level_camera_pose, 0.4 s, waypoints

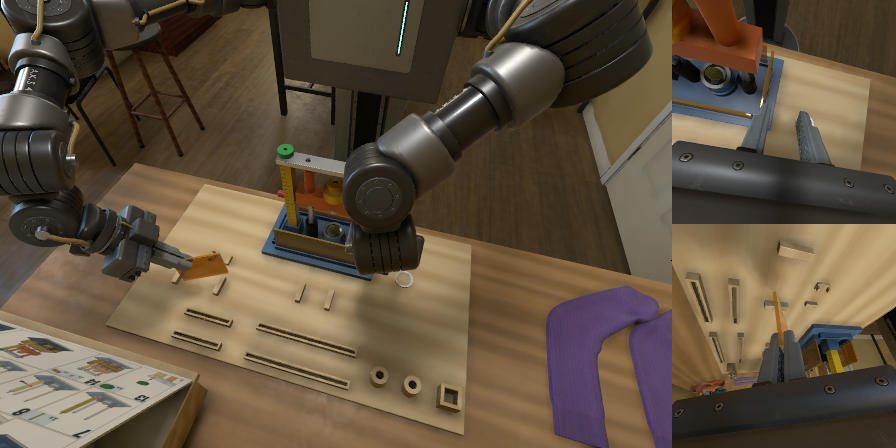R -261 538 318, 57 81 11, -21 1 98, 3. L 100 514 346, 16 82 54, 96 -1 -26, 31. Base. Camera 1442, 2 80 61, 100 -2 0
R435635329557581511479501598003 L525629337516582554596499474031 B500500500

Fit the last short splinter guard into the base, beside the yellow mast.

R452634353538579547423500563000 L546632333516582554596499474031
